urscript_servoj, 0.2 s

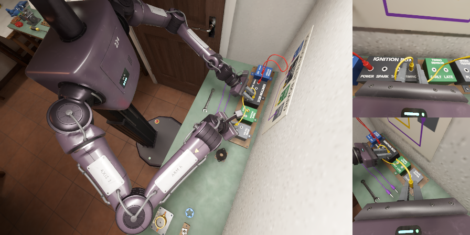R joints 57 46 -73 105 -47 -32 -88, 556 -78 1051, 51 34 -79, 55 -84 0, 10. L joints 38 38 -69 76 -2 -17 -118, 661 138 940, 77 -32 -55, -38 -92 1, 23. Torso joints 897. Base. Camera 442 -338 1759, -20 36 -91, 98 14 -16
servoj([0.9972, 0.8043, -1.2677, 1.8398, -0.8165, -0.5580, -1.5376]) # right
rq_move(231) # right
servoj([0.6625, 0.6636, -1.2098, 1.3311, -0.0330, -0.3038, -2.0667]) # left
rq_move(202) # left
set_torso([0.897])
set_base([0.000, 0.000, 0.0000])

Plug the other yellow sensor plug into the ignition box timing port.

servoj([0.9970, 0.8049, -1.2677, 1.8412, -0.8160, -0.5588, -1.5373]) # right
rq_move(254) # right
servoj([0.6586, 0.6748, -1.2088, 1.3487, -0.0330, -0.3099, -2.0648]) # left
set_base([0.000, 0.000, 0.0004])
